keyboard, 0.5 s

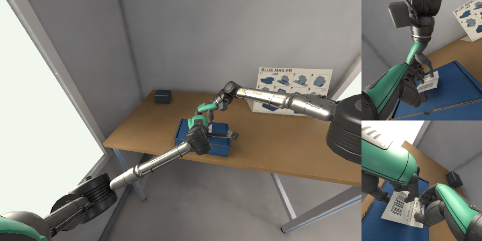R 108 389 485, 0 100 0, -89 0 45, 31, tips 15 24 124, 21 70 125, 4 69 125, -13 70 121, -28 72 109. L 95 375 420, 17 88 45, -1 46 -89, 16, tips 15 -23 124, 16 -63 125, 7 -44 69, -10 -41 61, -21 -40 56. Base. Camera 481, -1 60 80, 100 2 0

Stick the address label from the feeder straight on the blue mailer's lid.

R> x1 index 0 -1 0 L> a2 f1 s10 k1 x4 thumb 0 -8 0 index -1 -1 0 middle -1 1 4 ring 0 0 2 little 0 0 3
